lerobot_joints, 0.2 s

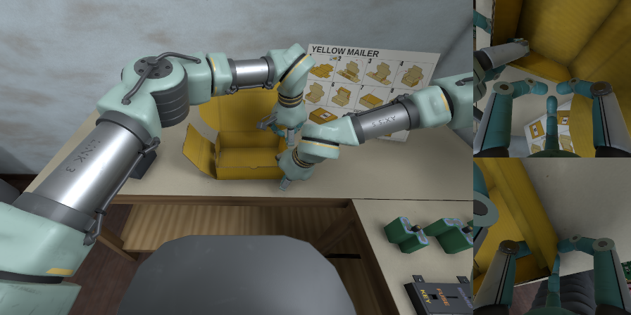R joints 107 35 -127 125 -135 67 47, 473 -154 19, 33 7 -94, -78 -53 -32, 8, tips 0 -7 130, 15 8 130, -7 8 126. L joints 98 -9 -99 60 -109 87 104, 562 -160 100, 15 -17 -97, 51 86 -7, 16, tips 0 16 133, 14 -8 133, -14 -9 133. Torso joints 283. Base. Head 0 48. Camera 104 -2 517, 67 0 -75, 0 -100 0
{"right_j1.pos": 106.9, "right_j2.pos": 35.3, "right_j3.pos": -126.6, "right_j4.pos": 125.0, "right_j5.pos": -135.3, "right_j6.pos": 66.8, "right_j7.pos": 47.1, "right_grip.pos": 6, "right_thumb_x.pos": 0.0, "right_thumb_y.pos": -7.4, "right_thumb_z.pos": 130.0, "right_index_x.pos": 15.4, "right_index_y.pos": 7.9, "right_index_z.pos": 129.7, "right_middle_x.pos": -7.4, "right_middle_y.pos": 8.1, "right_middle_z.pos": 126.2, "left_j1.pos": 97.6, "left_j2.pos": -9.4, "left_j3.pos": -98.8, "left_j4.pos": 60.1, "left_j5.pos": -108.7, "left_j6.pos": 86.7, "left_j7.pos": 103.9, "left_grip.pos": 11, "left_thumb_x.pos": 0.0, "left_thumb_y.pos": 16.0, "left_thumb_z.pos": 132.9, "left_index_x.pos": 13.5, "left_index_y.pos": -8.2, "left_index_z.pos": 132.8, "left_middle_x.pos": -14.3, "left_middle_y.pos": -8.5, "left_middle_z.pos": 132.9, "t1.pos": 283.5, "forward.pos": 0.0, "left.pos": 0.0, "turn_left.pos": 0.0, "pan.pos": 0.1, "tilt.pos": 48.1}

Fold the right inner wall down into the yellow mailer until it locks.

{"right_j1.pos": 106.4, "right_j2.pos": 35.3, "right_j3.pos": -126.7, "right_j4.pos": 124.9, "right_j5.pos": -135.6, "right_j6.pos": 66.6, "right_j7.pos": 47.2, "right_grip.pos": 0, "right_thumb_x.pos": 0.0, "right_thumb_y.pos": 5.9, "right_thumb_z.pos": 120.2, "right_index_x.pos": -2.6, "right_index_y.pos": -2.1, "right_index_z.pos": 115.7, "right_middle_x.pos": 1.2, "right_middle_y.pos": -0.7, "right_middle_z.pos": 118.1, "left_j1.pos": 96.8, "left_j2.pos": -10.3, "left_j3.pos": -98.9, "left_j4.pos": 59.4, "left_j5.pos": -109.3, "left_j6.pos": 85.8, "left_j7.pos": 104.5, "left_grip.pos": 12, "left_thumb_x.pos": 0.0, "left_thumb_y.pos": 16.6, "left_thumb_z.pos": 132.9, "left_index_x.pos": 13.4, "left_index_y.pos": -8.2, "left_index_z.pos": 132.8, "left_middle_x.pos": -14.1, "left_middle_y.pos": -8.5, "left_middle_z.pos": 133.0, "t1.pos": 283.4, "forward.pos": 0.0, "left.pos": 0.1, "turn_left.pos": 0.0, "pan.pos": -0.1, "tilt.pos": 48.0}
